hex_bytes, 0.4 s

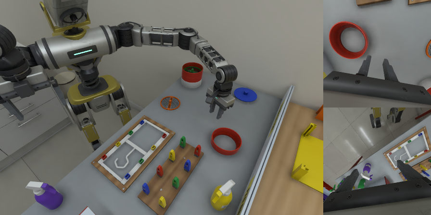R -375 361 379, 0 100 0, 86 0 52, 110. L 226 575 544, 0 100 1, -52 -1 86, 35. Base. Camera 675, -2 70 72, 100 3 0

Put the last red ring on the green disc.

8008008008008008000008C5633946800800800AF5800800800
